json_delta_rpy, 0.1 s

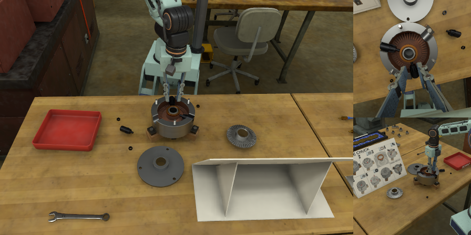R 433 91 1009, 0 0 -100, 24 -97 0, 28. Base. Camera 1079 175 1583, -68 -7 -73, -16 99 6

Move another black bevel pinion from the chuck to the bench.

{"arm": {"position": {"x": -0.3, "y": -0.2, "z": -1.4}}}
